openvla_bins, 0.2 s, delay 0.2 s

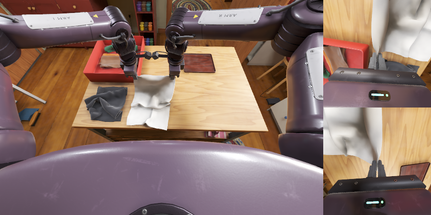R 58 -168 631, 0 34 94, 0 -94 34, 5. L -142 -168 629, 1 33 94, 1 94 -33, 4. Base. Head 0 63. Camera 603, 0 -46 -89

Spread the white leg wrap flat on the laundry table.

132 112 104 141 128 128 10 131 112 104 141 128 128 10 128 128 128 128 128
